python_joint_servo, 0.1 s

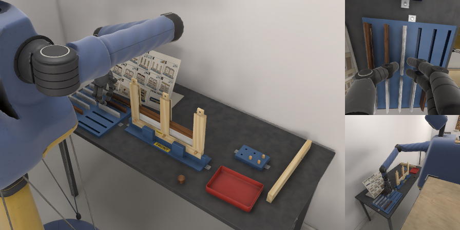R joints 84 4 -113 98 -68 -5 3, 586 153 74, -8 0 -100, -100 0 8, 17, tips 0 -20 176, 15 19 178, -15 19 178. Torso joints 809. Base. Camera -508 -1116 1331, 61 46 -64, 60 -80 0
arm.servo_j([1.458, 0.070, -1.969, 1.707, -1.179, -0.095, 0.057])
arm.gripper.move(0.017)
arm.move_thumb(0.000, -0.020, 0.176)
arm.move_index(0.015, 0.019, 0.178)
arm.move_middle(-0.015, 0.019, 0.178)
torso.move(0.809)
base.move(0.000, 0.000, 0.000)

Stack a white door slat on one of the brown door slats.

arm.servo_j([1.453, 0.069, -1.972, 1.702, -1.178, -0.093, 0.053])
arm.move_thumb(0.000, -0.021, 0.176)
arm.move_middle(-0.015, 0.018, 0.178)
